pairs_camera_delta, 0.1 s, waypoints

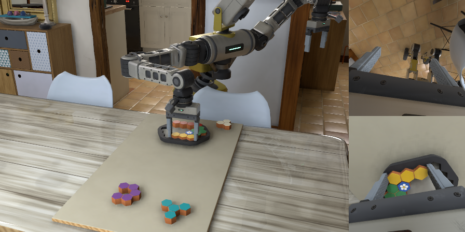R 31 68 1325, 1 91 40, -95 -12 29, 85. L 632 -311 1670, 1 91 40, -79 25 -56, 110. Base. Camera 645, -1 -91 -40

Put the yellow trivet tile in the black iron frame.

R: position x=+0 y=+0 z=+0 rotation rx=-0.2 ry=-0.6 rz=-0.3 grip=+10 | L: position x=+0 y=+0 z=-1 | base forward=+0 left=+0 turn_left=+0.0
